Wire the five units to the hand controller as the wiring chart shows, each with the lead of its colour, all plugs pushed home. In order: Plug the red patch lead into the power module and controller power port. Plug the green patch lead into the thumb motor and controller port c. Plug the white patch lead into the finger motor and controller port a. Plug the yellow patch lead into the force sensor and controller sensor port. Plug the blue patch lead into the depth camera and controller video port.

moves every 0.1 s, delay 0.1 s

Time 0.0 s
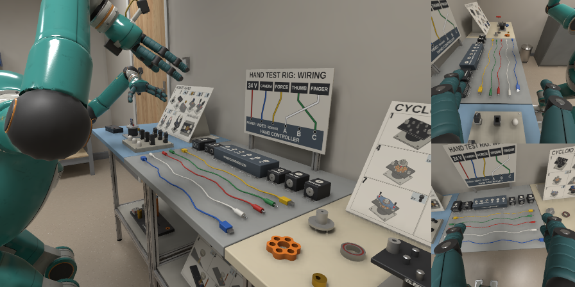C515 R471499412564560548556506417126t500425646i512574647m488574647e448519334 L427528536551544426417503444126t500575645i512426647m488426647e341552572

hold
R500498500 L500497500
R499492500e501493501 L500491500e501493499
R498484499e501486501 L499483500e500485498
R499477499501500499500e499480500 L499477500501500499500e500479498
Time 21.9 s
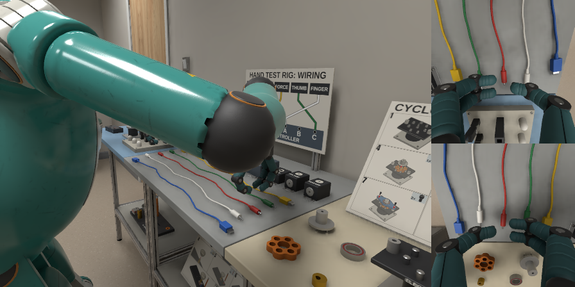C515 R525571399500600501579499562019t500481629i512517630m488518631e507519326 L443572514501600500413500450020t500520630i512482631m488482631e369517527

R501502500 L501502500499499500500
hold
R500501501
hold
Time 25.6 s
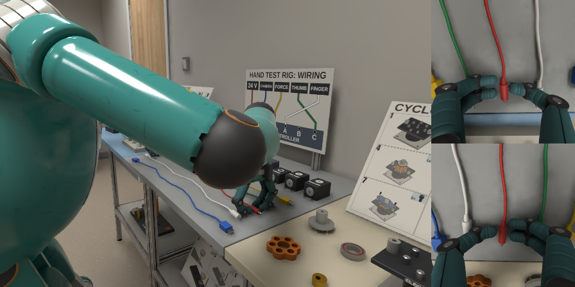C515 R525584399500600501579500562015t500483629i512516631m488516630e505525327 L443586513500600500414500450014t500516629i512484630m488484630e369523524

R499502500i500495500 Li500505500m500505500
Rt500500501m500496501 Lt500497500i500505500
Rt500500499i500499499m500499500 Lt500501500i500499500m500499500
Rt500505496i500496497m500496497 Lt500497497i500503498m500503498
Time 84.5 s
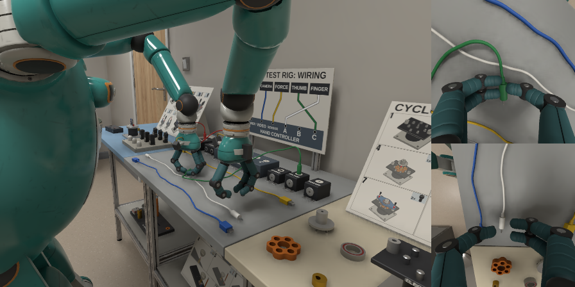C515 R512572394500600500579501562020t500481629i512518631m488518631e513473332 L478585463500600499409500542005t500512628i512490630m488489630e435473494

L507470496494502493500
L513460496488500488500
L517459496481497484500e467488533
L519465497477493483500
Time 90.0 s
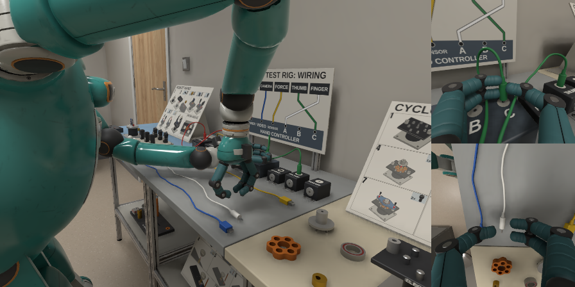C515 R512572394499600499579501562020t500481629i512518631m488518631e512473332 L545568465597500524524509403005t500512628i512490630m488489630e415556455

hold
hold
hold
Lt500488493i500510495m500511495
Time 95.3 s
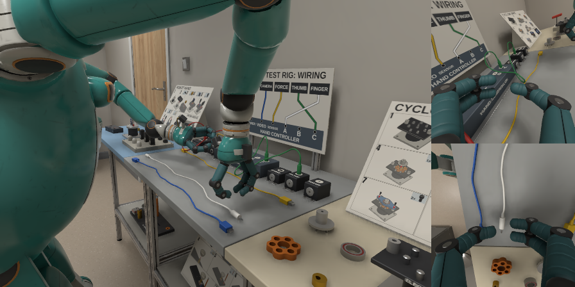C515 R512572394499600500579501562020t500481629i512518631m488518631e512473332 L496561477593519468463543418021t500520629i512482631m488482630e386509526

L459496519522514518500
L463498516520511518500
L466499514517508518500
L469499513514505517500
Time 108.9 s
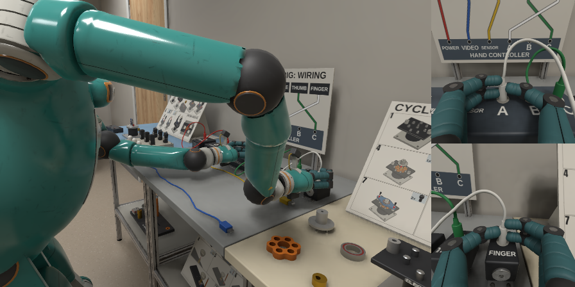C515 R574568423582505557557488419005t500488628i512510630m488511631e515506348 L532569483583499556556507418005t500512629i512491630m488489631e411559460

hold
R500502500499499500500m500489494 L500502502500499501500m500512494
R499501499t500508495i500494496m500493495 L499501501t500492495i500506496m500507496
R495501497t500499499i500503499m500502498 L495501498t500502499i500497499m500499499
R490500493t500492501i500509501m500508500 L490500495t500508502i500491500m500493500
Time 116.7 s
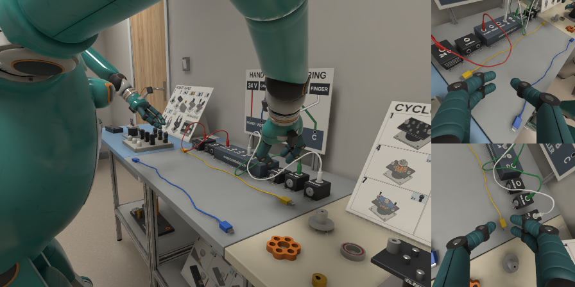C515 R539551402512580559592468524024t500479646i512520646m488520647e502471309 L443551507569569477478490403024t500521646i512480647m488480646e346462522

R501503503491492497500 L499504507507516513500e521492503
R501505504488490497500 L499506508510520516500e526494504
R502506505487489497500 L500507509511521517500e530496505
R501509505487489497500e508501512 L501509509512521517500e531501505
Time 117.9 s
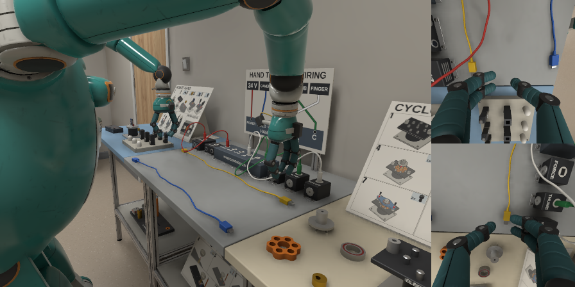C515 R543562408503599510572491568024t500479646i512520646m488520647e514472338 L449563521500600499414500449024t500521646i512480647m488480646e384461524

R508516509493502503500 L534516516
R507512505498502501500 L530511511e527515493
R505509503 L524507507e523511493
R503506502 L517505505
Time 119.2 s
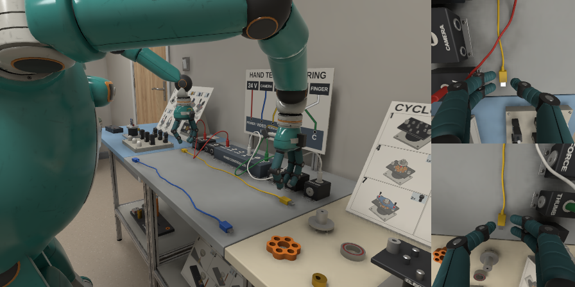C515 R547570412500600500574500567024t500479646i512520646m488520647e516478353 L467570528500600500413500451024t500521646i512480647m488480646e403472521

R499521498 L500521502
R500516499 L501517501
R500513499500500500500e500505505 L500513500
R500511499 L500510500
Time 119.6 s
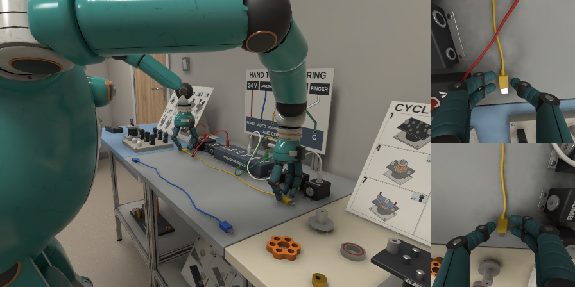C515 R547578411500600500576500565024t500479646i512520646m488520647e516483354 L466579529499600500411499455024t500521646i512480647m488480646e405478521

R500505500 L500506500
hold
hold
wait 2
R500502500t500505500i500496500m500495500 L499502499500501500500t500495500i500505500m500504500
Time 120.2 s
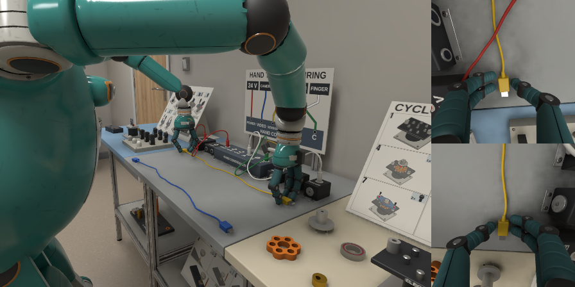C515 R547580411500600500576500565024t500479646i512520646m488520647e516484355 L466581529500600500411500455024t500521646i512480646m488480646e405479521

R500503500500499500500 L499502499500502500500
Rt500505500i500496500m500495500 Lt500495500m500504500
Rt500505500i500496500m500495500 Lt500495500i500505500m500504500
Rt500505500i500496500m500495500 Lt500495500i500505500m500504500
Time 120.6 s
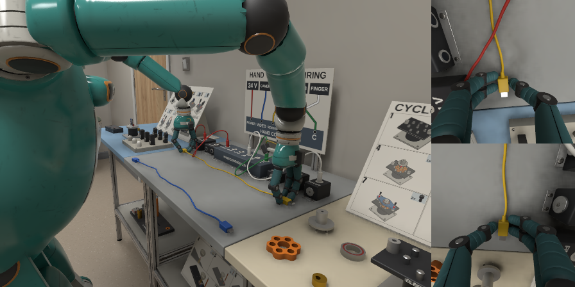C515 R546580411500600500575500566017t500482646i512516646m488516647e516484355 L466581528500600500410500456016t500518646i512484647m488484646e405479521

Rt500505500i500495500m500495500 Lt500499500i500501500m500504500
Rt500502500i500499500m500499500 Lt500498499i500501499m500501500
Rt500510496i500494498m500494497 Lt500490496i500508497m500506498
R501504500t500517492i500489495m500488495 Lt500482492i500514495m500512495
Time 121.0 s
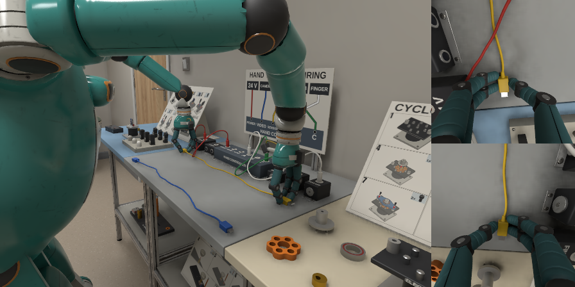C515 R546580411500600500575500566014t500483646i512514647m488514647e516484355 L466580528500600500410500456014t500517646i512485647m488486647e405479521

Rt500522489i500485493m500484493 Lt500477489i500518493m500516493
Rm500484493
R501503500i500486494
Li500515494
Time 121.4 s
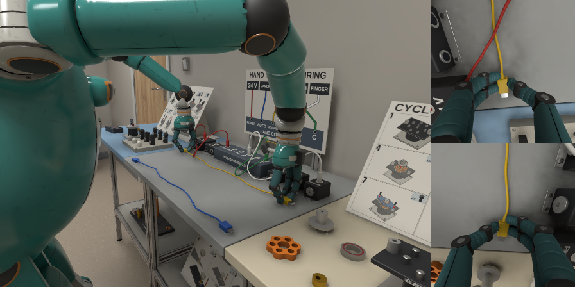C515 R546580411500600500575500566009t500486645i512512646m488513646e516484355 L466581528500600500410500456010t500514645i512488646m488486646e405479521

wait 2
R488498491 L487497492
R475492482 L473491482e481478506
R465487475 L464485474499500498500e473471507
R461484474501501501500 L462481471498501496500e465472507
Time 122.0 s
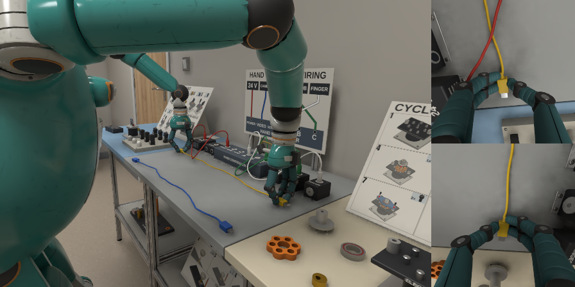C515 R543580409500600500575500566009t500486645i512512646m488513646e516481350 L463580526500600500410500456009t500514645i512488646m488486646e401475522

R466477481504506503500 L472473472493504487500e449477510
R477468492508511505500 L488463475489506477500
R486470501511514507500 L499465477488506472500
R492473506514516507500 L508468479489506470500
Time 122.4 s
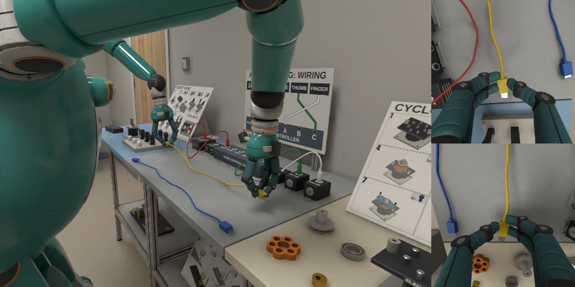C515 R527569400497600507581498559009t500486645i512512646m488513646e513472334 L450567512519598491409514460009t500514645i512488646m488486646e379464526

R496477510517519507500 L515474479491506470500
R499480514519521506500e490496477 L522476480494505469500
R502483518520523504500 L527480481495504469500
R505485521521523502500 L531483481495503470500e505512503
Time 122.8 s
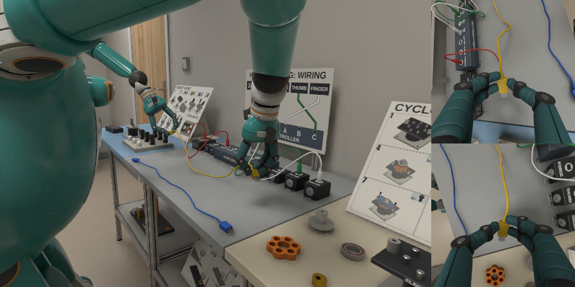C515 R525558404494594532594495534009t500486645i512512646m488513646e508469323 L457554503559577477421550464009t500514645i512488646m488486646e361467527

R506490520519521500500 L530489484495501473500
R507493518517518498500 L528493487495498476500
R506496518516516498500m500484494 L526496490494496479500
R505497516514514498500t500517493i500489496m500486495e501514495 L524497492491493481500
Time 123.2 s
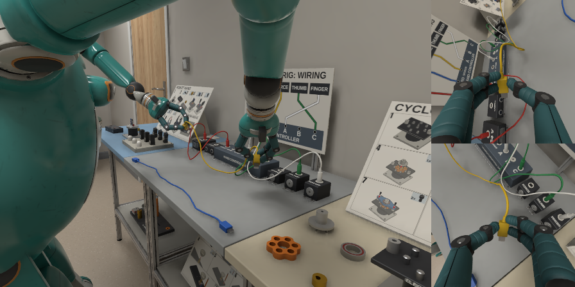C515 R527552414508581558600490500009t500486645i512512646m488513646e506469317 L471548496584546471446575462009t500514645i512488646m488486646e366473529

R504498515512513498500t500514494i500491497m500488496e502524493 L522498493487491482500
R506499514510513497500t500515494i500490496m500487495e502528493 L520500493484489482500
R506498513509511496500t500514494i500490496m500488495e502526497 L519500494480487483500
R506499512509510496500e502525499 L517501495476485484500
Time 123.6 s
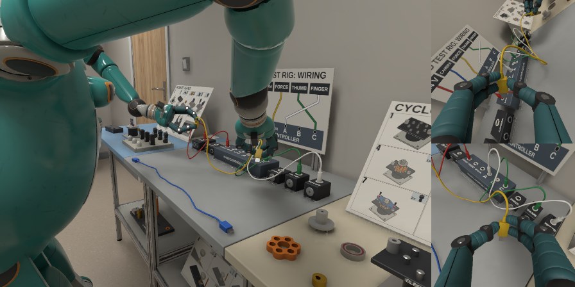C515 R529551420521570568598489481010t500486645i512513646m488514647e507478315 L480547493595520476470579446009t500514645i512488646m488486646e376485530

R506501511508509496500 L516503495475484485500
R506500512508510495500 L518501495476483486500
R507502514509511495500 L520502494476482488500
R510503519511514493500t500515494m500487495e503549511 L527503493476480490500
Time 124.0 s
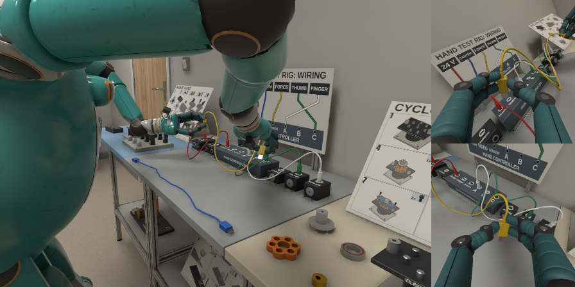C515 R533550426538559572592486463010t500486645i512513646m488514647e508489316 L489546490599489500506555416009t500514645i512488646m488486646e386504527

R514505525513518489500t500514494e498571519 L536504492477478494500
R517508529514521487500t500516493i500489496m500486495e489589529 L542508493479477499500
R521509531514522485500t500518492i500487495m500484494e477595540 L545509495480476504500
R522517529511521485500t500520490i500485494m500483493e468589547 L544516496482478510500
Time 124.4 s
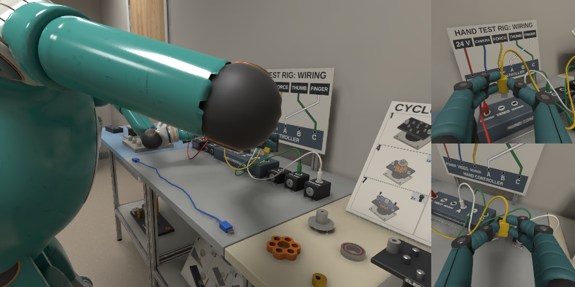C515 R539551437562538568577483439010t500486645i512513646m488514647e507516324 L503548489592485536539522411009t500514645i512488646m488486646e402522515

R521519526509519486500e463573549 L540516499486482513500e535515463
R518519521506513489500e466550542 L532517503492489513500e520516469
R515520517502507494500m500482493e474531531 L524521507498495511500e508518477
R511515512e485516519 L516516507502499507500e502513485
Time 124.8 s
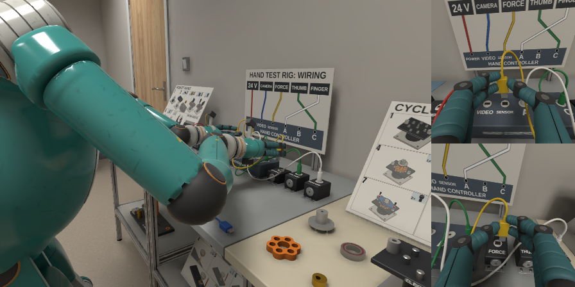C515 R548557447583517554556481420009t500487645i512512646m488514647e493547343 L518555489580507560559512420009t500514645i512488646m488486646e417531499

Rt500517492i500487495m500484494 Le500507494
Rt500515493i500489495m500486494 L502500501501501501500
R499500501t500514494i500490496m500487495
hold
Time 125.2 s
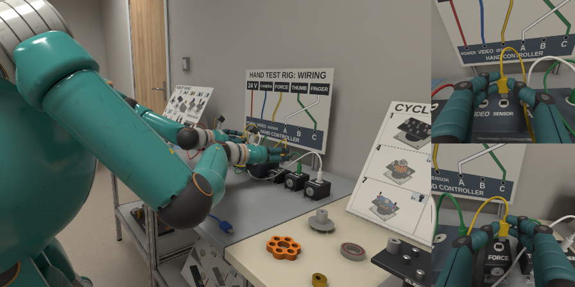C515 R552562450585514551552480417009t500487645i512512646m488514647e489552347 L523560491577513562560517422009t500514645i512488646m488486646e417535495

L501499500
hold
hold
hold
R500505501501500500500 L500504501
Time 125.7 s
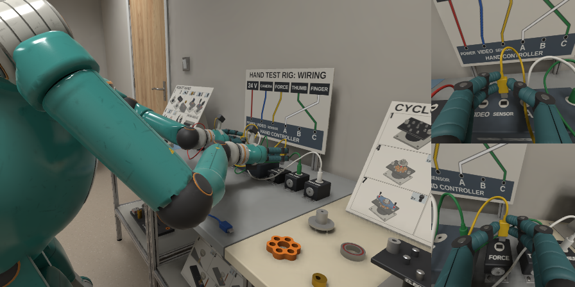C515 R552562450585514551553479417010t500487645i512513646m488515647e489552348 L524560491577514562559518422009t500514645i512488646m488486646e417534495

R501509502e490509504 L500508503e497508495
R501510501501500500500e488511504 L500510503e495511494
R500508500e490508503 L501508502501500500500e497509494
R500506500501501500500e494505502 L500506502
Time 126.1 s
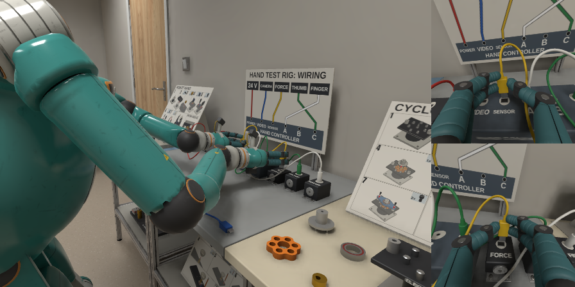C515 R552565451585513551553481417010t500487645i512513646m488515647e486554349 L524563492577513562560518422009t500514645i512488646m488486646e416537494

hold
L500500500
hold
hold
hold
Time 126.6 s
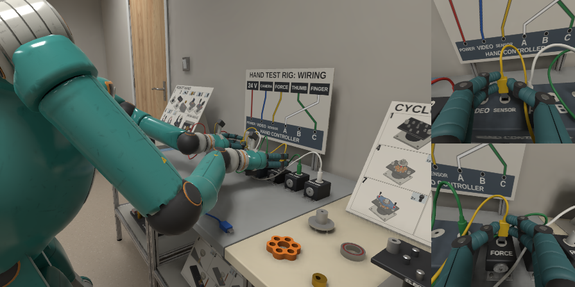C515 R552566451585513550552481417010t500487645i512513646m488515647e484556349 L524564492577513562560518422009t500514645i512488646m488486646e416538493

hold
R499501501e495504501 L501502500e498505496
R499503501e492506502 L501503500e497508494
R499505500e492506502 L499504500e497508495
R500505500e492506502 L499504500e498506496
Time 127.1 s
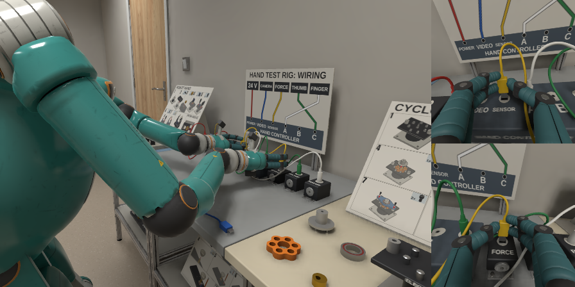C515 R552567451585513550552481417010t500487645i512513646m488515647e482557350 L524565492577513562560518422009t500514645i512488646m488486646e415540492

R500505500e491506502 L500505500
R500507500t500516493i500488495m500485494e491506502 L500505500
R500507500t500518491i500487494m500483493e491506502 L500506500
R500509500t500520490i500485493m500482492e491507502 L500508500
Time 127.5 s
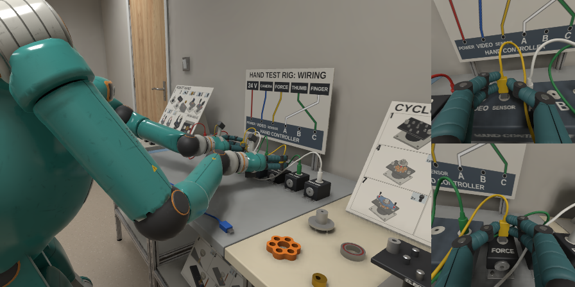C515 R552568451586512550552481417009t500487645i512513646m488515647e479559351 L524566492577513562560518422009t500514644i512488646m488486646e414542491

R500510500e491506502 L501509500
R501501500500500500500e500500500 L501501501500500500500
hold
L501499501
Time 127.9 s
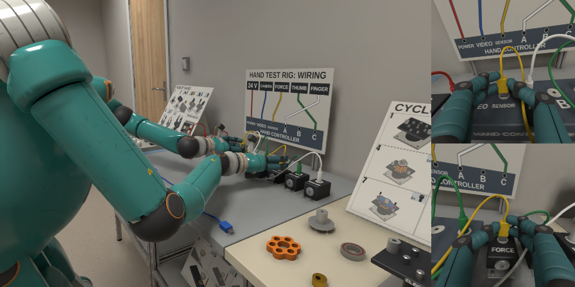C515 R552568451586512550552481417009t500487645i512513646m488515647e477560352 L524567492578512562560518422009t500513644i512488646m488486646e414542490

R500501500
hold
hold
hold
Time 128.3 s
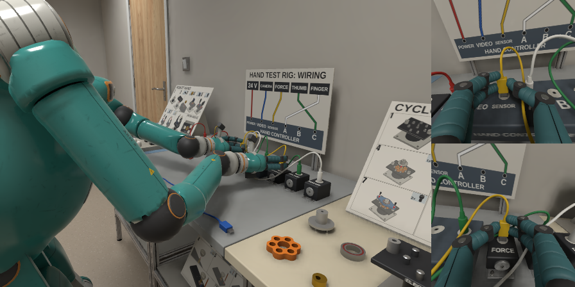C515 R552568451586512550552481417009t500487645i512513646m488515647e477560351 L524567492577512562560518422009t500513644i512488646m488486646e414542490

R500502500500498501500t500521489i500483493m500480492 L500501500499498500500t500478489i500517492m500518492
R500505500500496501500i500483492m500480491e499501495 L500503500499496500500
R499506499499497502500t500522488e495503498 L500504499499498501500
R498506499497501504500e493504504 L499505499499502502500
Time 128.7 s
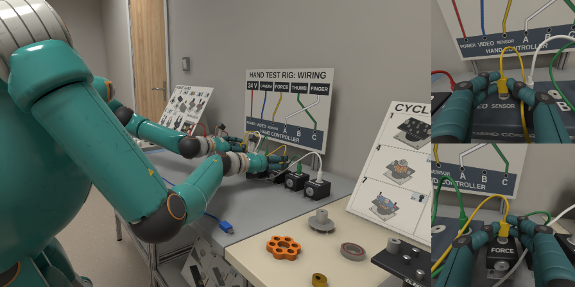C515 R552568451584512553554481418009t500487645i512513646m488515647e477560350 L524567492575513564562518424009t500513644i512488646m488486646e415542489

R497507500496505505500e494504507 L498506500498505503500
R497508499496506505500 L497506499498506503500
R496509498496503506500 L496507498498503504500
R496508498496498506500 L496508498498498504500e498507495
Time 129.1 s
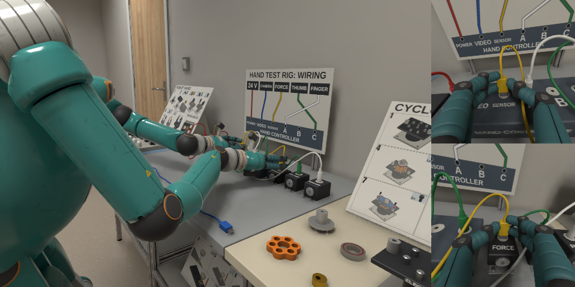C515 R551569451586519547550480416009t500487645i512513646m488515647e475561353 L523567492579516560557518420009t500513645i512488646m488486646e413541492

R497509497497496505500 L497510498498497503500e498510490
R496512497 L497512498e496510492
R496514498 L497513498e496509495
R496516498 L497515498
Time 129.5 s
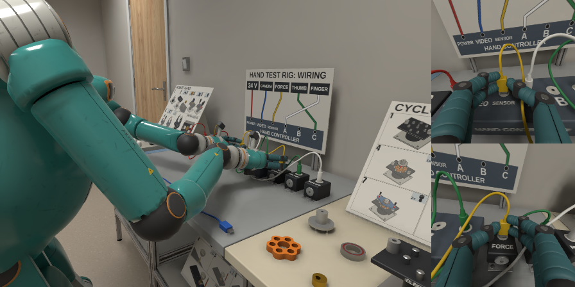C515 R551569451584522550554480418009t500488645i512513645m488515647e477560352 L523568491577517562559518421009t500513645i512487646m488486646e413544489

R497517498 L498516499
R502501501500500500500 L502501501500500500500
hold
L501501501
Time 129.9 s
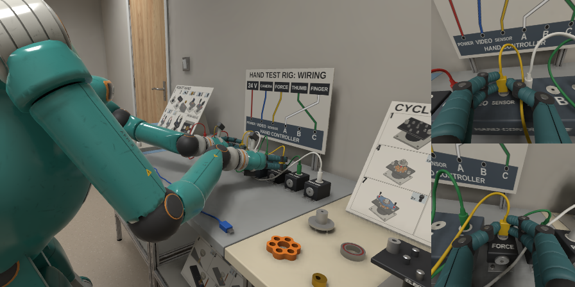C515 R551569451584521550554480418009t500488644i512513645m488515647e477561352 L523568491577516562559518422009t500513644i512487646m488485646e412545489

hold
hold
hold
hold
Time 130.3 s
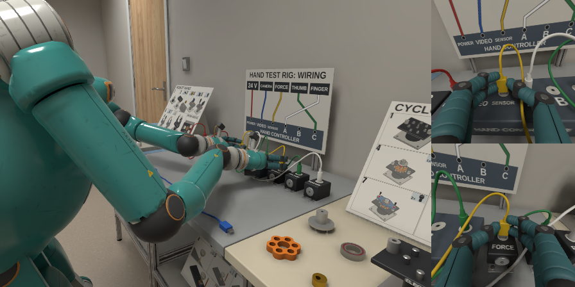C515 R552569451584521550554480418009t500488645i512513645m488515647e477561352 L523568491577516562559518422009t500513644i512487646m488485646e412545489

Lt500482492i500514495m500515494
L500502500t500486494i500512496m500513495
L499502499t500488495i500510497m500511496
L499503499t500489495i500509497m500510496
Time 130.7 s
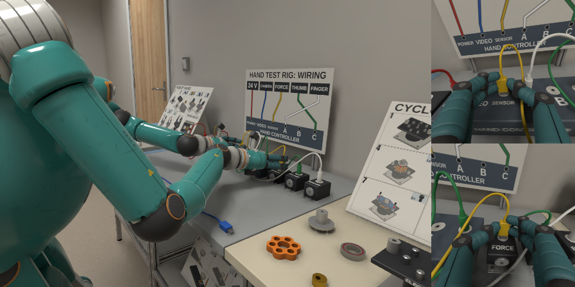C515 R552569451584521550554480418009t500488645i512513645m488515647e477561352 L523568491577516562559518422010t500513645i512487646m488485647e412545489

L498503499t500490496i500508498m500509497
Lt500491496i500507498m500508497
Lt500492497
Li500506498m500507497
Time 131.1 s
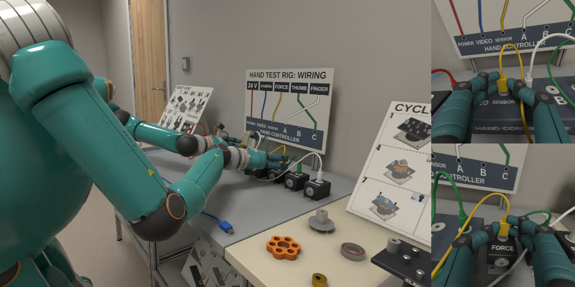C515 R552569451584521550554480418009t500488645i512513645m488515647e477560352 L523568491577516562559518421010t500514645i512487646m488485647e412545489

Lt500492497
hold
hold
Lt500487495i500510497m500511496
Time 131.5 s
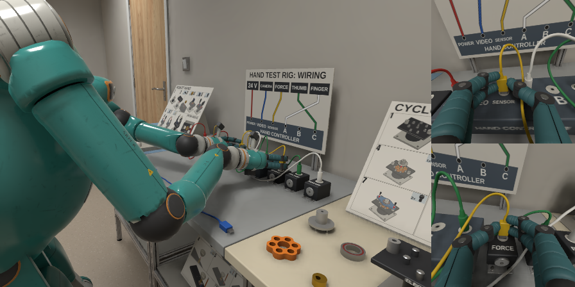C515 R552569451584521550554480418009t500488645i512513645m488515647e477560352 L523568491577516562559518421011t500514645i512487646m488485647e412545489

R499504500 L499504499t500480490i500516494m500517493
R499505499499499501500 L500506499499499501500t500477488i500518493m500519492
R500507499499497501500 L500507499499497501500i500518492
R500508499500496501500 L499509499499496501500
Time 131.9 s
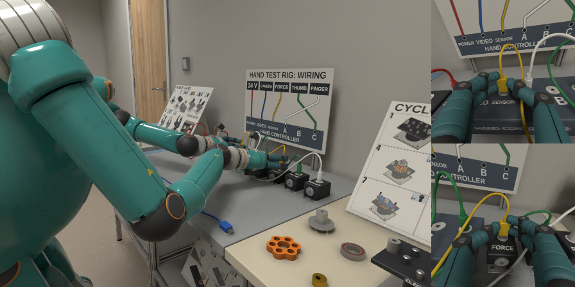C515 R552569451584521551555480419009t500488645i512513645m488515647e477560352 L523568491576516563560518422009t500513645i512487646m488485647e412545488

R500510499500497501500 L499511499m500519491
R500512499499498502500 L499513499499499502500
R500513499 L499514500
R500515499499501502500 L500513500499501502500
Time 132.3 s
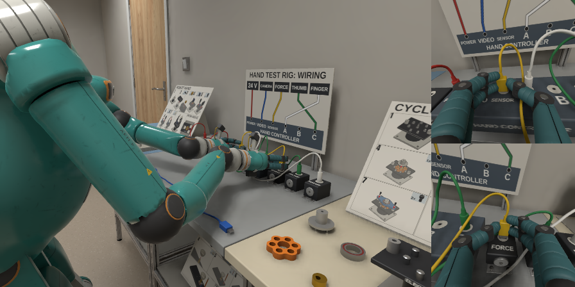C515 R552569451582520554557480421009t500488645i512513645m488515647e477560350 L523569491574515565563518424009t500513645i512487646m488485647e413546486

R500516500499502502500 L499514500498504502500
R499518500498503503500 L499516500498505502500
R499519499498505503500 L499518501498505503500
R503502501500500501500 L503502501500500501500
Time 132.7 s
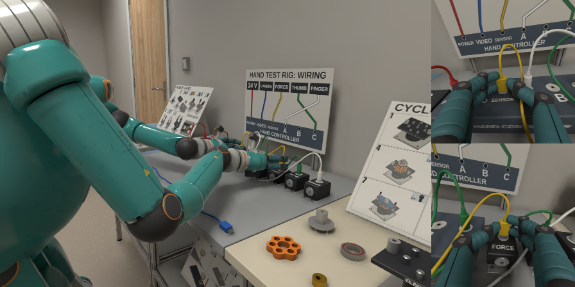C515 R551569451584519551554479419009t500488644i512513645m488515647e476560352 L523569491578513561559519421009t500512645i512486646m488485647e412546487

hold
R503502502
hold
hold
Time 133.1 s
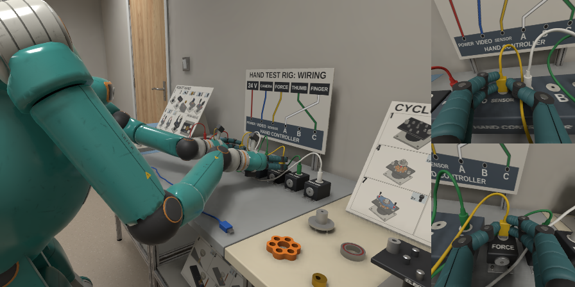C515 R552569451583520552555481419009t500488644i512513645m488515647e476561352 L523569491577513562560520422009t500512645i512487646m488485647e412546487

hold
L502503501499500500500
Rt500517491i500486495m500483493
Rt500514494i500489497m500485495
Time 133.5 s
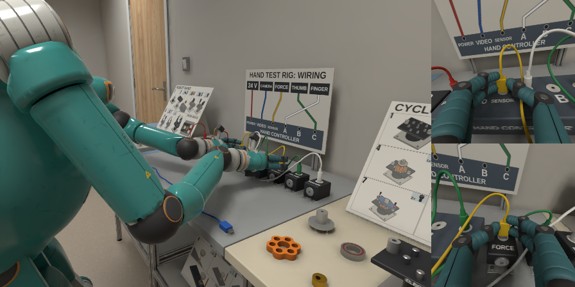C515 R552569451583520552555480419009t500487644i512513645m488515647e476561352 L523569491577513562560519422009t500512645i512487646m488485647e412546487

R501503500t500512495i500491498m500487496
R499503499t500511496i500492498m500489496
R499503499t500510496i500493498m500490496
R498504498t500509496i500494498 L501503501
hold
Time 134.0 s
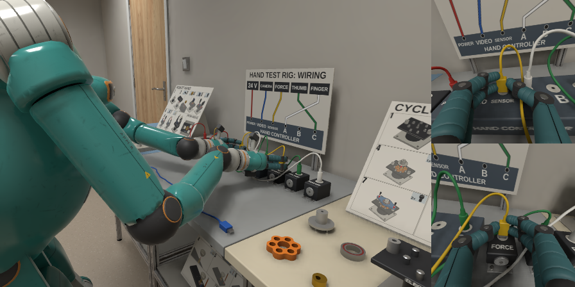C515 R551569451583520552555480419010t500486645i512513646m488515647e476561351 L523569491577513562560519422009t500512645i512487646m488485647e412546487

Rt500508497m500491497
Ri500495499
Rm500492497
Rt500508497
hold
Rt500510496i500493498m500490496
R499505500t500517492i500488496m500484494
R499506500499499500500t500523488i500483493m500479491
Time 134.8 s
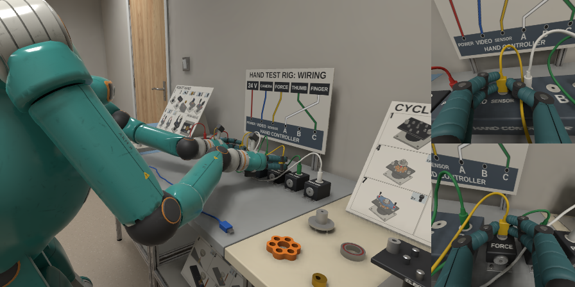C515 R551569450583519552555480419011t500486645i512513646m488515647e475561351 L523569491577513562560519422009t500512645i512487646m488485647e412546487

R499508499499498500500t500524488
R499509499499496501500i500483493
R499511499499496501500t500523488
R499513499499497501500
